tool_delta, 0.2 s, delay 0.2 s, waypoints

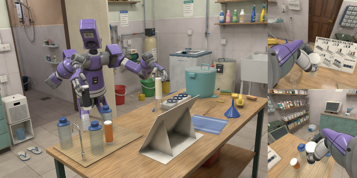R -314 388 1386, 48 85 -24, -45 0 -89, 40, tips 14 18 125, 23 73 125, 7 74 125, -10 43 56. L 150 422 1629, -16 79 -59, -96 0 27, 41, tips 15 -16 125, 24 -72 125, 6 -72 125, -10 -43 56. Base. Camera 742, -2 28 96, 100 5 0

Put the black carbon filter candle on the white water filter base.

R500498498500500500486t502514497i499494499m499492498r500499500 L499501498501500499486t503485498i499508499m500507498r500500500 B488560625
